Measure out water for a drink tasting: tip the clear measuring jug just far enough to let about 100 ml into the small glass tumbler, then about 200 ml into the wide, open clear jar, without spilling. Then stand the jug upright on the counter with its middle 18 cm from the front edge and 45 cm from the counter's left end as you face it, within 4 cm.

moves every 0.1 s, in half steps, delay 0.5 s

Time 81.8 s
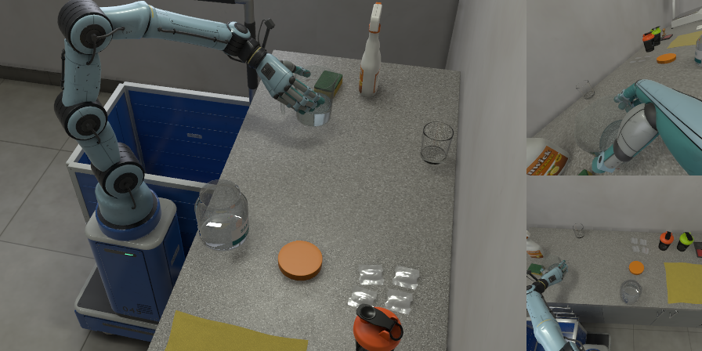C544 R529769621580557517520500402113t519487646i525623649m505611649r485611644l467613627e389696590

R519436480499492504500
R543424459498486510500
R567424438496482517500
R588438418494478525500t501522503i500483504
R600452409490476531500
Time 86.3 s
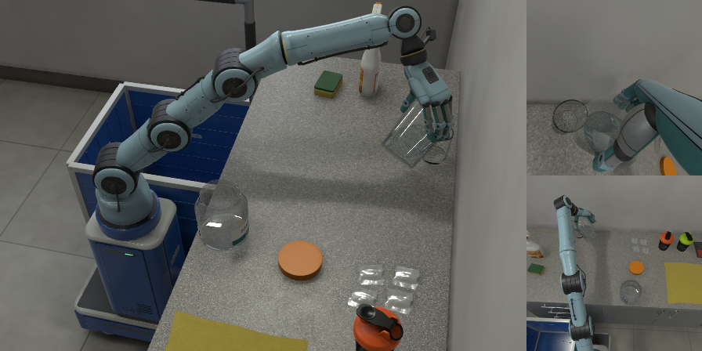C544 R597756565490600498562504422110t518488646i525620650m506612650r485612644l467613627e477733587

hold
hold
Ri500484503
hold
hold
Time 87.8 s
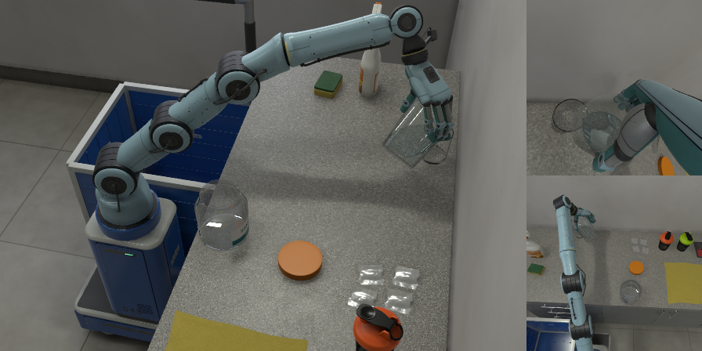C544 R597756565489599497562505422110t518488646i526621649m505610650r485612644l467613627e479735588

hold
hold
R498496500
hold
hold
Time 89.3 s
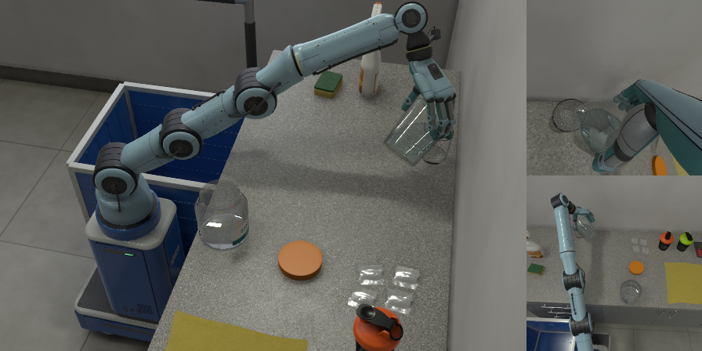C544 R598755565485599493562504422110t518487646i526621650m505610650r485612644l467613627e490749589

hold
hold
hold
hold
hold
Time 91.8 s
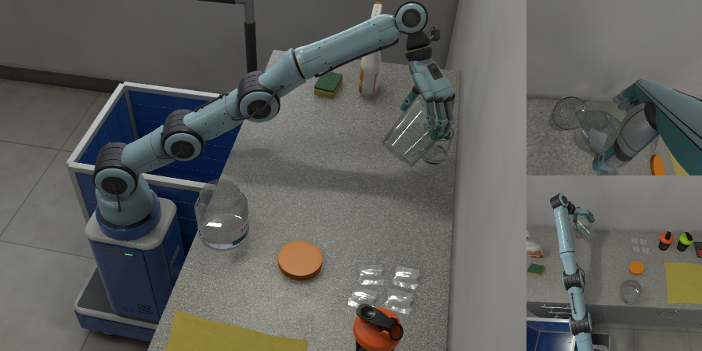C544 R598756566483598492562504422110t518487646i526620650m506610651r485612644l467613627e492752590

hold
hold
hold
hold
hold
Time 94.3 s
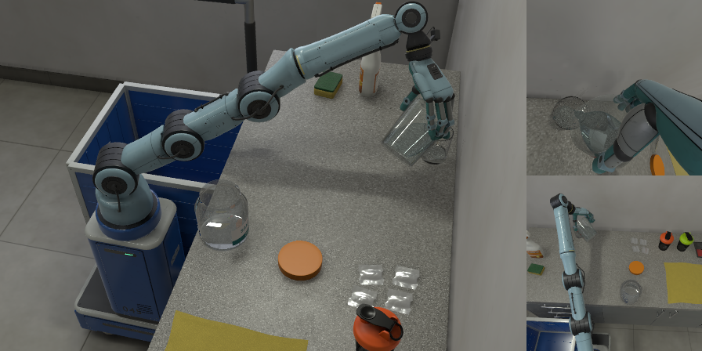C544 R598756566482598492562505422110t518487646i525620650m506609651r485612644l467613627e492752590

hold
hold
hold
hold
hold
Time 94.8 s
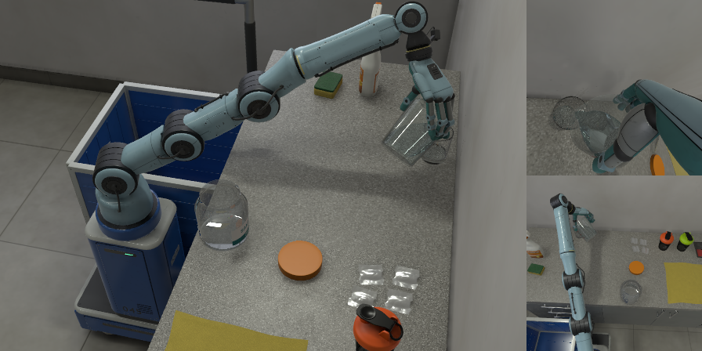C544 R598756566482598492562505422110t518487646i526619650m506609651r485612644l467613627e492752590

hold
hold
hold
hold
hold
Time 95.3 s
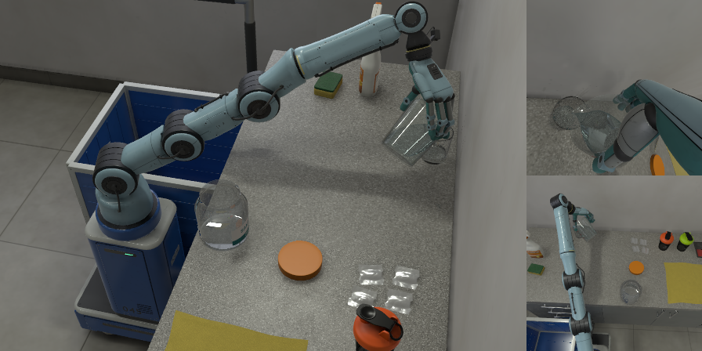C544 R598756566482598492562505422109t518487646i526619650m506609651r485612644l467613627e492752590

hold
hold
hold
hold
hold
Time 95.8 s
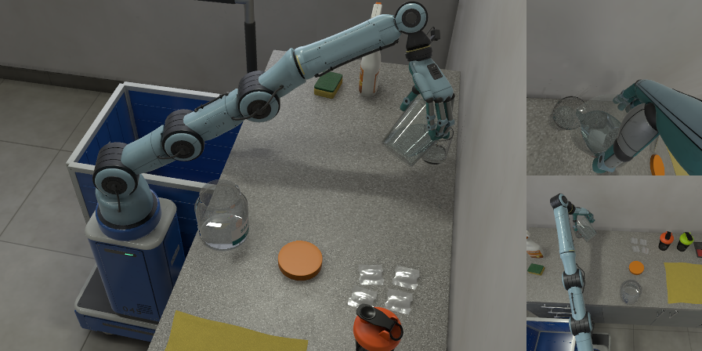C544 R598756566482598492562505422109t518487646i526619650m506609651r485612644l467613627e492752590

hold
hold
hold
hold
hold
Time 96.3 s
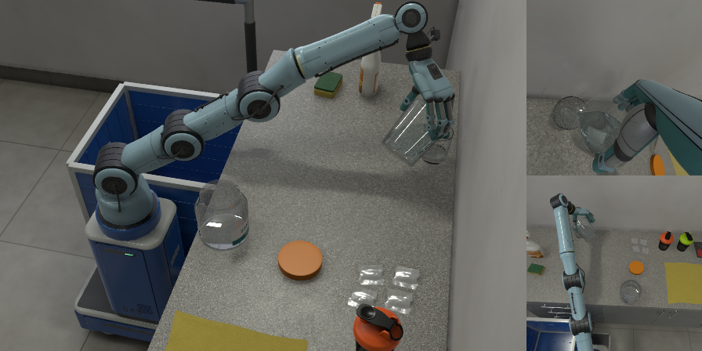C544 R598756566482598492562505422109t518487646i526619650m506609651r485612644l467613627e492752590

hold
hold
hold
Rt502527505i500482499m499486499r500497500l500497501
Rt504524503i500484497m499488498r500494500l500494502
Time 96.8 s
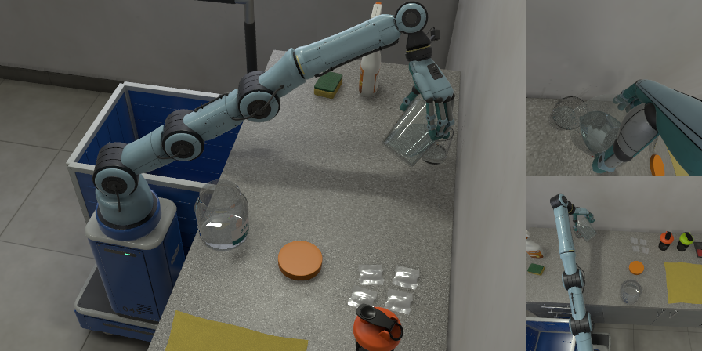C544 R598756566482598492562505422109t518487646i526619650m506609651r485612644l467613627e492752590

Rt505525502i499489497m500490498r500491500l500491502
Rt504517499i499495498m500494498r500490500l500491501
Rt504521496i500490498m500488498r500489500l500490501
Rt504518496i500489498r500489500l500490500
Rt505517496i500488498m500487498r500490500l500491500
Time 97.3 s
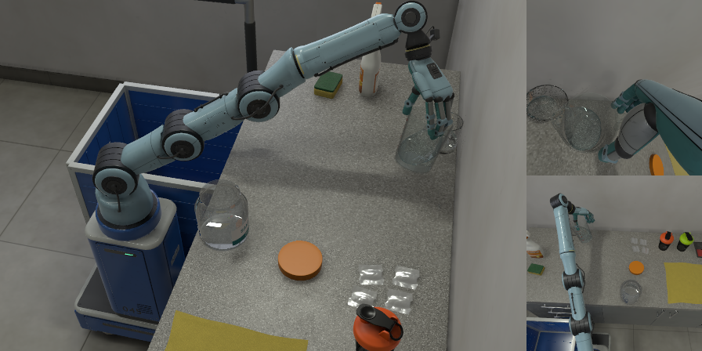C544 R597755566482598492562505422075t514506650i525600653m505596650r486610644l467611628e492752590

Rt507525494i500483497m500481498r500491500l500491500
Rt507523494i500484497m500483498r500490500l500491500
Rt507521495i500486498m500484498r500490500l500490500
Rt506515496i500490498m500486497r500489500l500490500
Rt506514496m500488497r500497499l500489500
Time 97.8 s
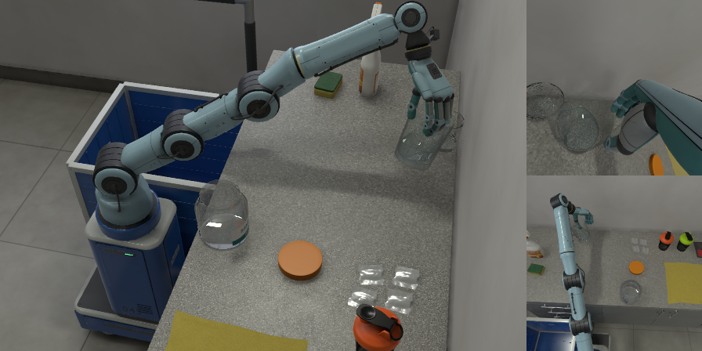C544 R597755566482598492563505422045t512524648i524589649m505585648r486593644l467595630e492752590

Rt506517495i500492498m500488497r500496499l500489500
Rt505519494l500490500
Rt505520494i500491498m501488496r500498499l500493500
Rt505521494i500491498m501488496r500498499l500495500
Rt505522493i500490497m501487495
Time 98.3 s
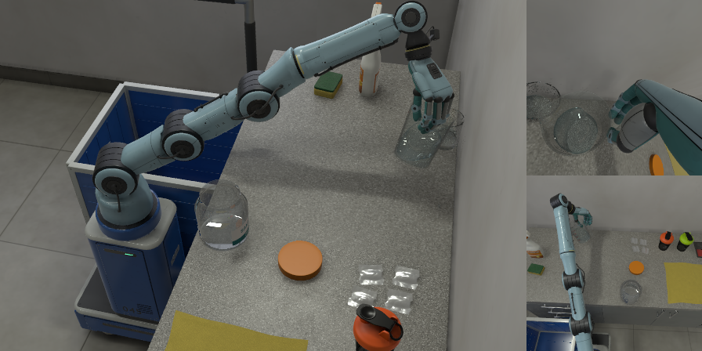C544 R597755566482598492563505422015t514538645i524571646m505569649r485581645l467580630e492752590

Rt505523493i499489497m500486495l500497500
hold
hold
hold
Rt505524492i500490497r500500501
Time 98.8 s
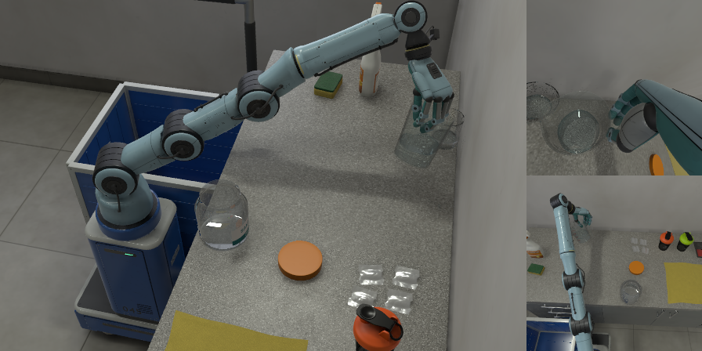C544 R597755566482598492562505422013t515538646i525571647m505567650r485580644l467567630e491752590

hold
hold
Rt504524492m502487493r500498500
hold
hold
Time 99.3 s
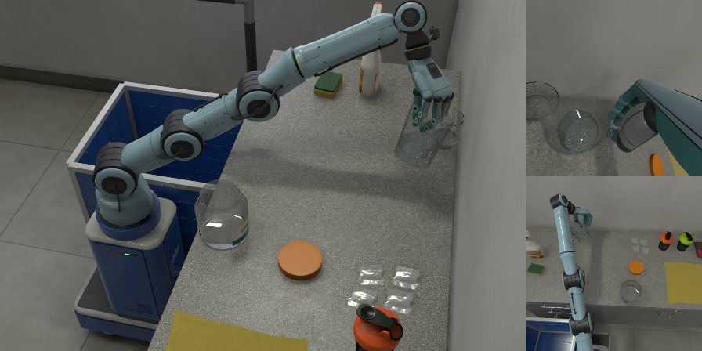C544 R597755566482598492562505422013t514537646i524570648m504566651r485579644l467564630e491752590

hold
hold
hold
hold
hold
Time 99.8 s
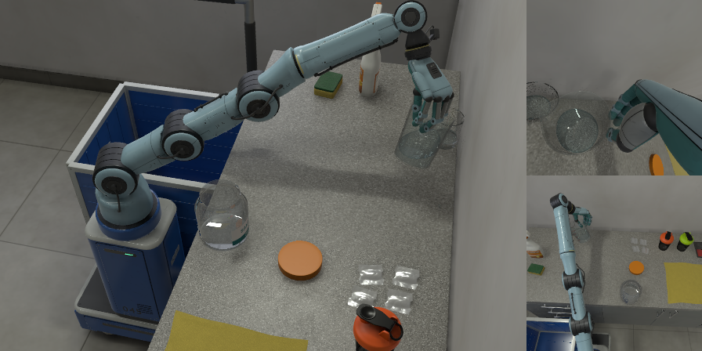C544 R597755566482598492562505422013t514537646i524570648m505566651r485579645l467564630e491752590

hold
hold
hold
hold
hold
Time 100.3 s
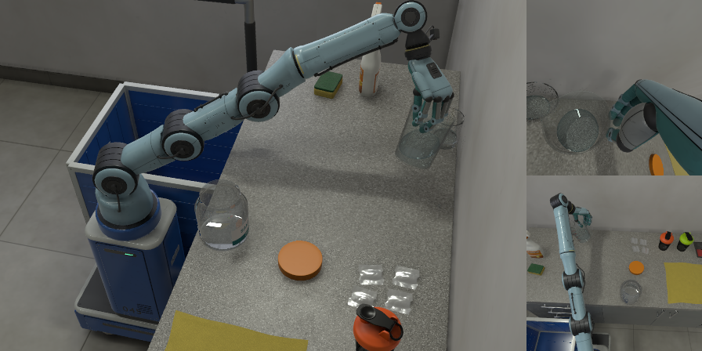C544 R597755566482598492562505422013t515537646i524570648m505565650r485579645l467564630e491752590

hold
Rt502524492m500487494r501498500
hold
hold
hold
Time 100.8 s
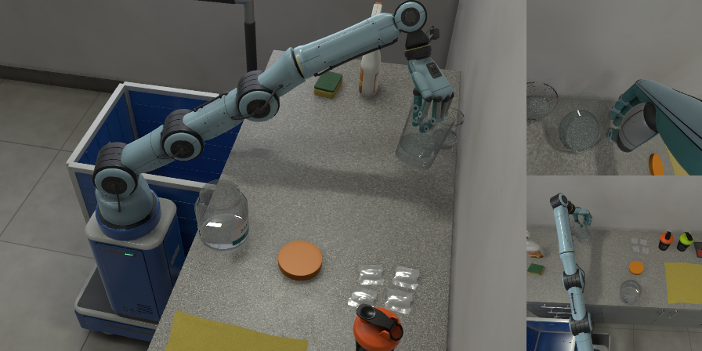C544 R597755566482598492562505422012t515537646i524570648m505565650r485579645l467564630e491752590

hold
hold
hold
hold
hold
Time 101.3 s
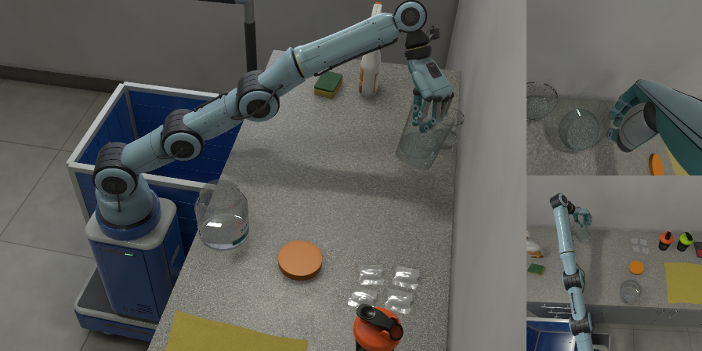C544 R597755566482598492562505422012t514537646i524570648m504564650r485579645l467564630e491752590

hold
hold
R500500500e478464499
R493498496502500500500e448422495
R486498490505500495500t501524492m502487493e420390489
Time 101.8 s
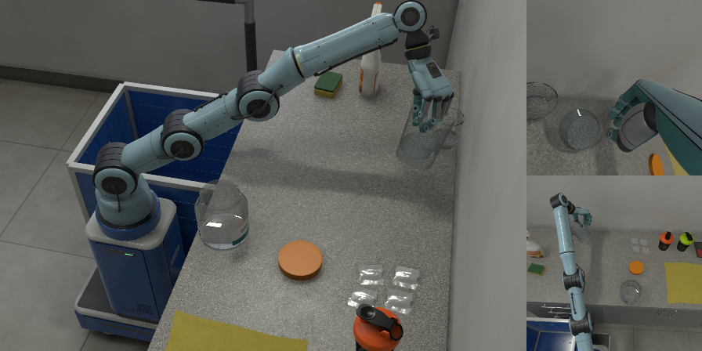C544 R597755566482598492562505422012t514537646i524570648m504564650r486579645l467564630e491752590

R477500484509502490500e405380483
R468504480514502485500e390378477
R459506476517502481500e381382475
R448514475520504476500e373388473
R440516475521510474500
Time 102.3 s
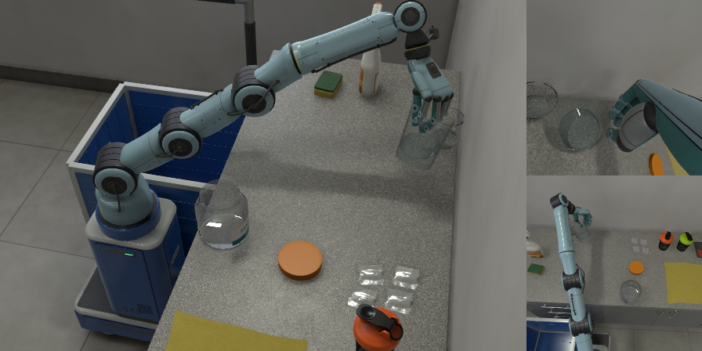C544 R596755565482598492562505422012t514537646i524570648m504564650r486579645l467564630e489748590

R431516487521518474500
R427514497518524478500
R426510515513532482500
R430506526507536487500
R436500536504540493500
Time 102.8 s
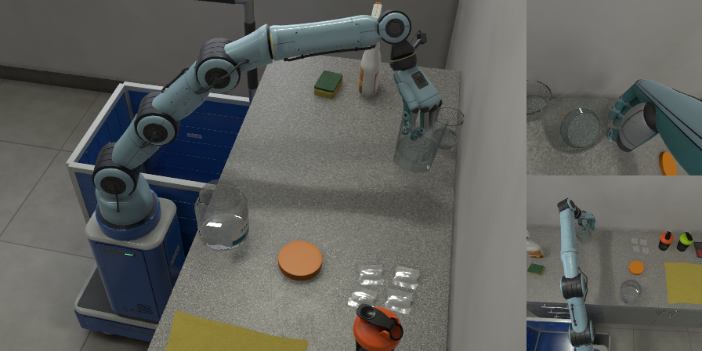C544 R590757561494600503562506422012t514537646i524570648m506564650r486580645l467564630e468724585

R441498541501540496500
R446496544500540500500
R447498549500540500500
R449500549502540500500t499523491
R451498550500542500500t499526490i500486496m500485494r500498500l501497500
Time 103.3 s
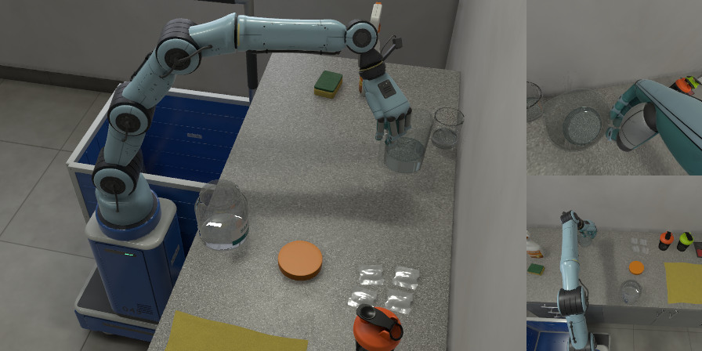C544 R576760563510599513546507411011t515538646i524570648m506563650r486580645l467564630e445709585

R455498551500542500500
R457498551500542500500
R458500554502540500500
R458500554502540500500
R462500555502540500500
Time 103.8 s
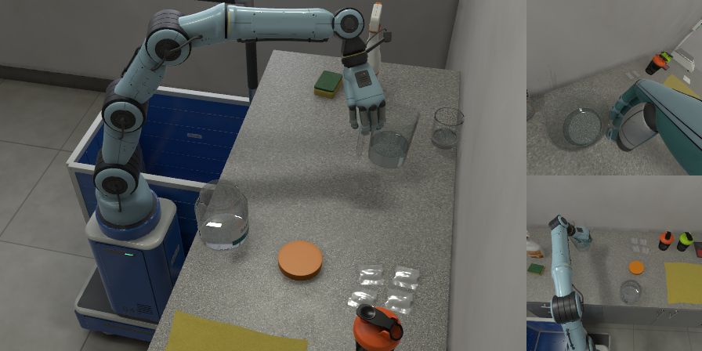C544 R565760572515598510518507402011t515538646i524570648m506563650r486580645l467564630e438706590

R462498555500540500500
R466498556500540500500
R468498556500540500500
R470500555500540500500
R472500555500540500500
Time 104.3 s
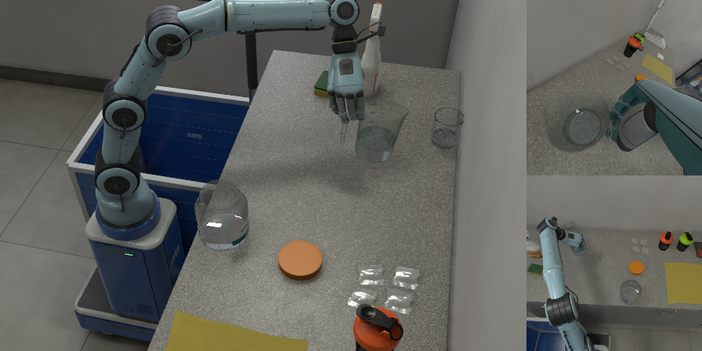C544 R556760583518598505488507401011t515537647i524569649m506562651r486579646l468561630e438706595

R475500554500540500500
R477500554500542498500
R478500554500542498500
R478502554499540498500
R479504553499538496500t498527490m500486492
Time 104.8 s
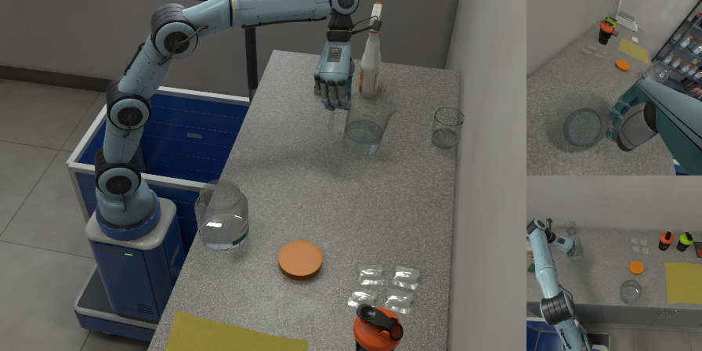C544 R549760594520598498460507409011t515537647i524569649m506562651r486579646l468561630e440707600

R478506548497534495500
R479508544496530493500
R481508536496524493500
R485508527496516493500
R489508520498510493500
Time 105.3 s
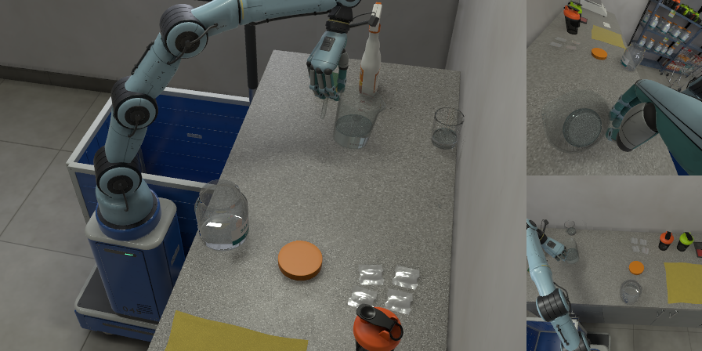C544 R545761605520598492435507425011t515537647i524569649m506562651r486580646l468561630e445711605

R492506515
R496504509499504498500
hold
hold
hold
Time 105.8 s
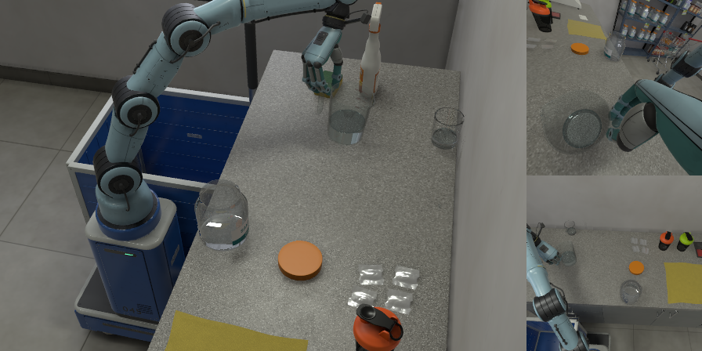C544 R541762612524596485422509438010t513537646i524569649m507562650r486580646l468561630e446712608

R500502500t501520493i500491497m499488494
Rt500507498i500497499m499496498r500499500
Rt500499500i500501500m500501500r500501500
Rl500501500
Rt500499500i500501500m501501500r500502500l500502500
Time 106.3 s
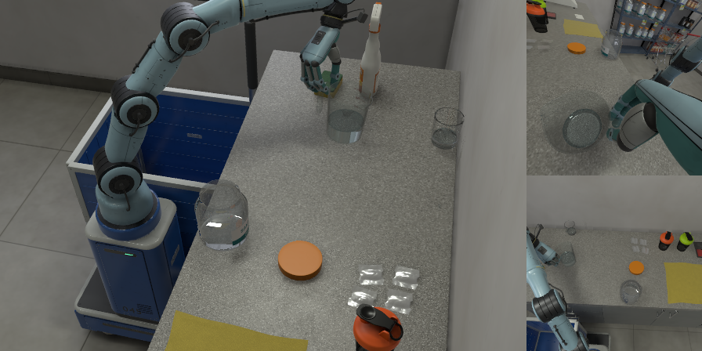C544 R540763614525595483421510440009t513538646i524568649m507561650r486580646l468561630e446712609

Rt500499500i500501500m501501500r500502500l500502500
Rt500497500i500503500m501503500r500504500l500504500
Rt502494501i500508500m500509500r500506500l501506500
Rt503491501i501513500m499512499r500507499l500513500
Rt504489501i501516500m499521498r500508499l499518500
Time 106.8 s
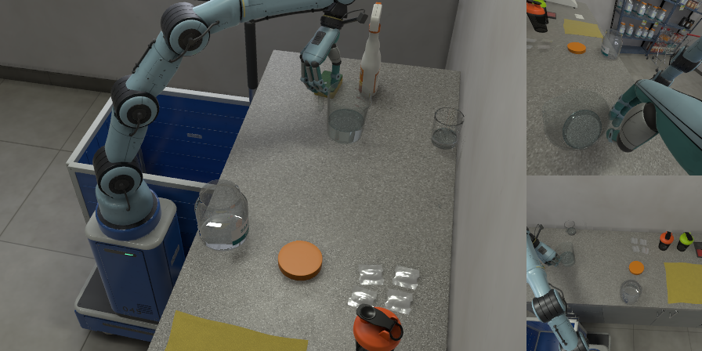C544 R540763614525595483421510440013t513536646i524570649m507563650r486580646l468562630e446712609

Rt503489501i501517500m498523497r500509499l498519500
Rt502489501i501517499m497517496r500510500l500514500
Rt501489500m498512499r500511500l501513500
Rt501489500i500506500m499507501r500511500l501511500
Rt501489500i500504501m500507502r500511500l500513500
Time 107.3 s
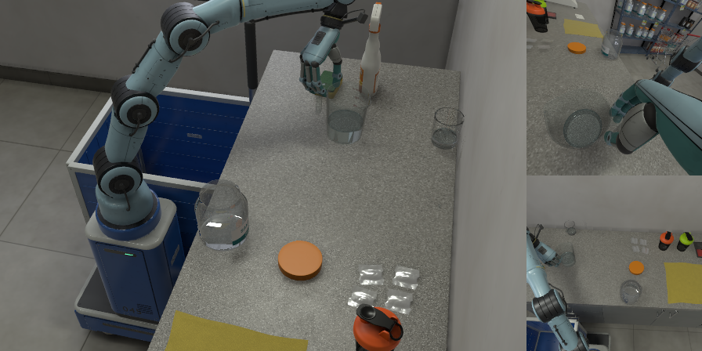C544 R540763614525595483421510440032t515529647i524581649m507574650r485588645l468573630e446712609

Rt500489500i499506501m500508501r500510500l500510500
Rt500489500i500508501m500510501r500510500l500508499
Rt500488500i500510500m500510501r500510500l500508497
Rt500492500i500506500m500507500l500508497
Rt500497500i500503500r500503500
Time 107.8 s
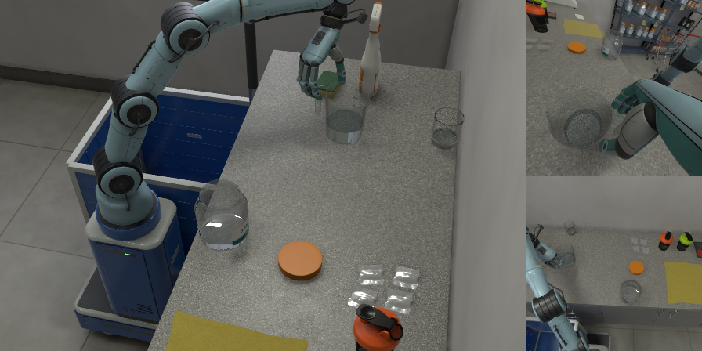C544 R540763614525595483421510440071t518511648i525601648m504599648r485605645l468597630e446712609

Rt500501500r500499500
Rt500503500r500498500
R500498500t500503500r500497500
Rr500497500
Rr500497500
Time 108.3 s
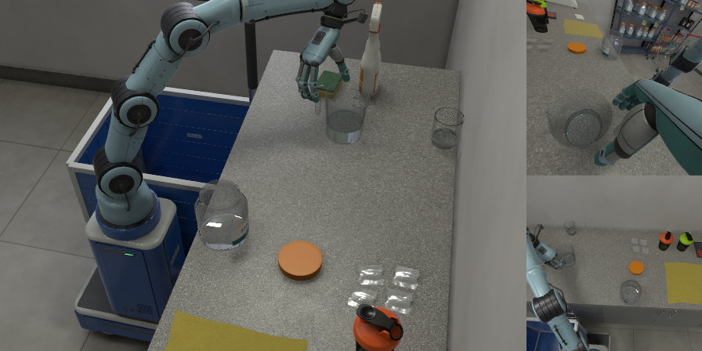C544 R540763614525595483421510440100t518495648i525613649m504612649r485620645l468611628e446712609

Rr500497500
R498498500
R498490500499496498500
R498480500499492498500
R498462501495484495500
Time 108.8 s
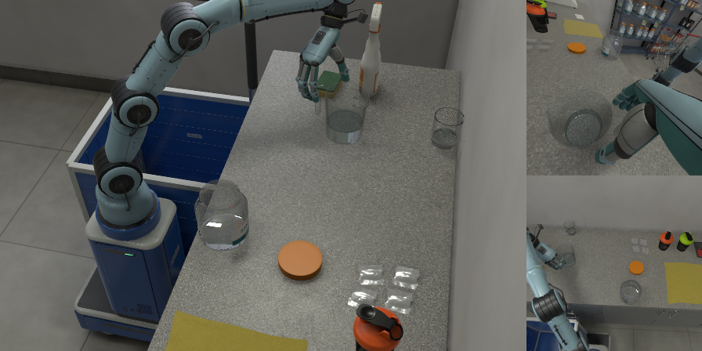C544 R541763614525595483421510440097t518498648i525613649m504613649r485616645l467614627e446712609

R502446500494478492500
R514436495491470487500
R532436487489464485500
R551446477487460485500
R569458470487458485500
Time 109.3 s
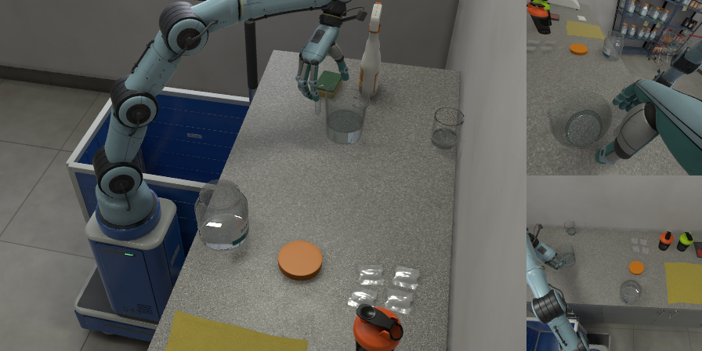C544 R540761613526595483423510437097t518498648i525613649m504613649r485614645l467614627e445711609

R585472463486456482500
R596480460486456482500
R603488457486456482500
R601492457487460485500
hold
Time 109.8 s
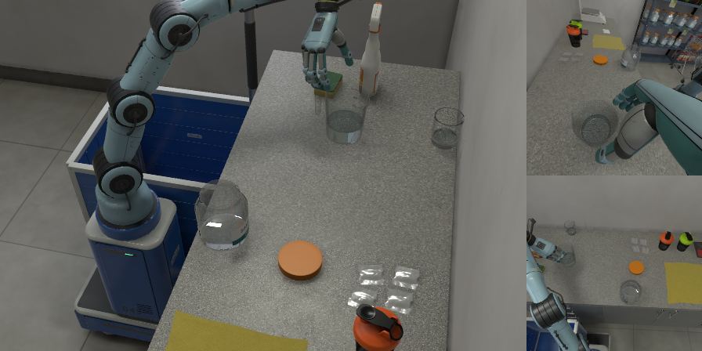C544 R546749611537591485440511421097t518498648i525613649m504613649r485614645l467614627e439708608

R518498492497492495500
R461500517504514501500
R429500530507524506500
R465502516503512503500
R527502490497492497500
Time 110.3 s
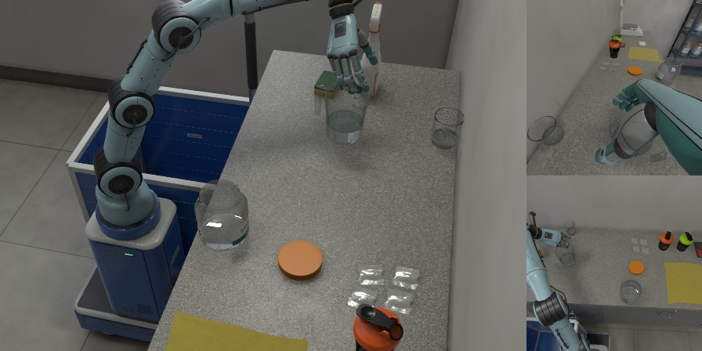C544 R567745603551586490468508406097t518498648i525613649m504613649r485614645l467614627e441708606

R585508465492474492500
R610510455489464487500
R619516453489460485500
R621522453489462485500
R620530457489464485500
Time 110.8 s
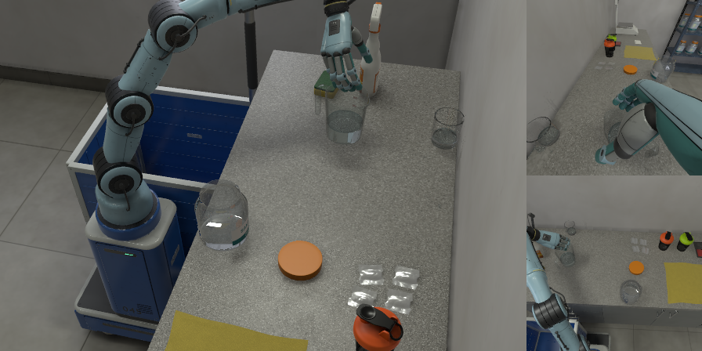C544 R561745605550586489463509408097t518498648i525613649m504613649r485614645l467614627e439707606

R617540461489468487500
R607554468491472487500
R596568476494478490500
R576574485
R557570493499494496500
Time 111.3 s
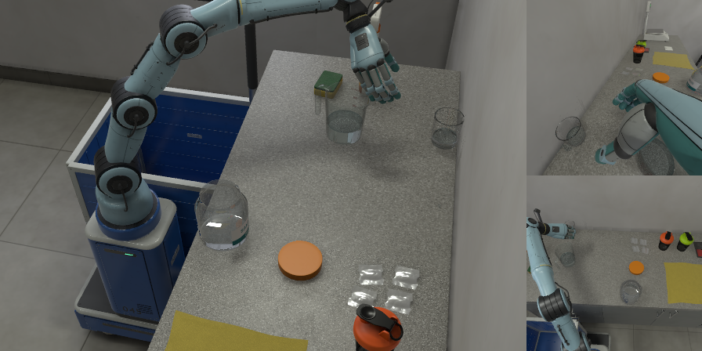C544 R584748597558581496487505401097t518498648i525613649m504613649r485614645l467614627e445710603

R537552499
R523536499
R510518500
R504510501
hold
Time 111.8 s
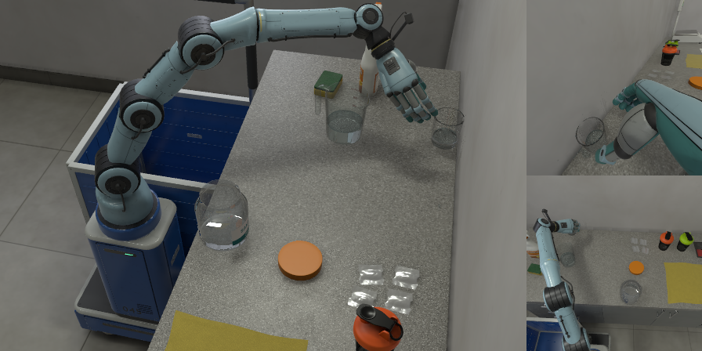C544 R604760591563578502503500400097t518498648i525613649m504613649r485614645l467614627e456717601

hold
R500500500
hold
hold
hold
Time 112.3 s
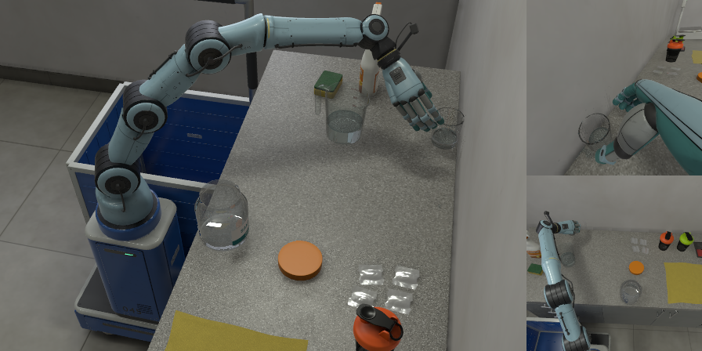C544 R608766591564577502504500400097t518498648i525613649m504613649r485614645l467614627e460721601

hold
hold
R508504502
R514512501500502500500
R528526503500506500500
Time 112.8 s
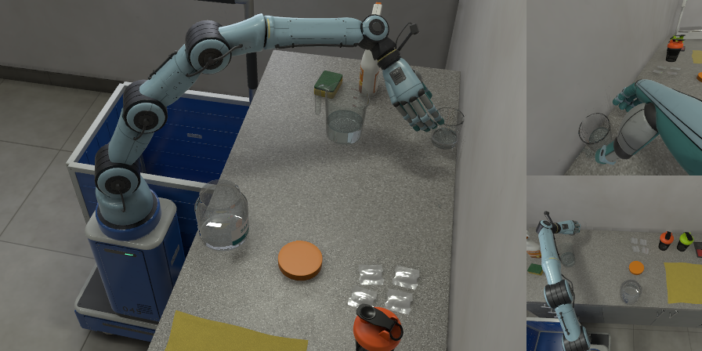C544 R608766591564577502504500400097t518498648i525613649m504613649r485614645l467614627e460721601

R538538503500508500500
R548546506500508500500
R549552504
R543546502
R533538500
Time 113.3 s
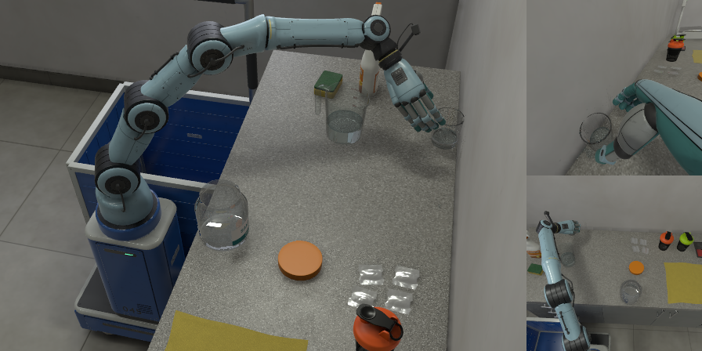C544 R610767591564577502503500400097t518498648i525613649m504613649r485614645l467614627e461722601

R520524501
R512514501
hold
hold
R500500500
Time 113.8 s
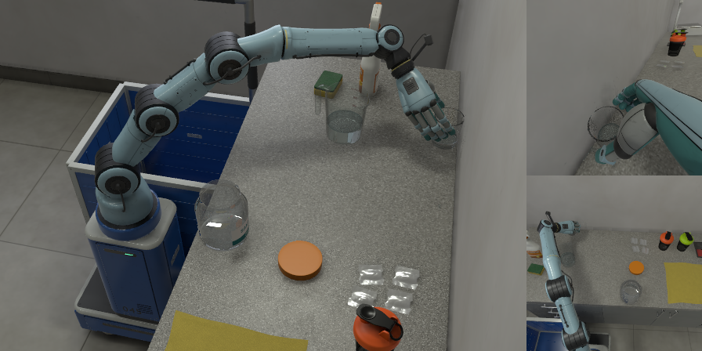C544 R619776592563577499499500400097t518498648i525613649m504613649r485614645l467614627e471731604

hold
R500500500500502500500
hold
R500500500
hold
